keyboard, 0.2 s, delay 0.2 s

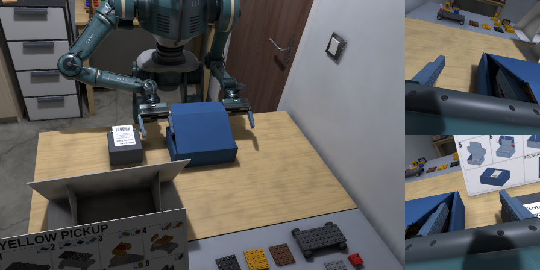R -70 813 919, 28 30 -91, -95 -1 -30, 97. L 248 817 1010, 21 31 -93, -98 0 -22, 99. Base. Camera 926, 8 66 75, 99 -12 0

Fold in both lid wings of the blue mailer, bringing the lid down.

R> z3
